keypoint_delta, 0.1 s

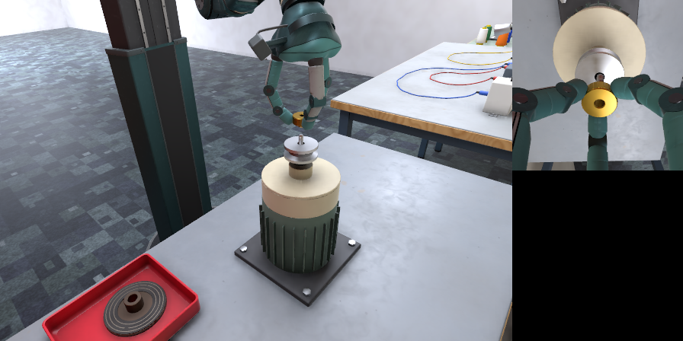R 66 198 479, 1 100 0, -25 0 97, 25, tips 0 -19 152, 19 11 152, -19 11 152. Base. Camera 1224, -2 53 85, 100 5 0

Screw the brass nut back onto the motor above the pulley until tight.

R500509500494501514501501485t500513494i484490492m515491492 B500500500
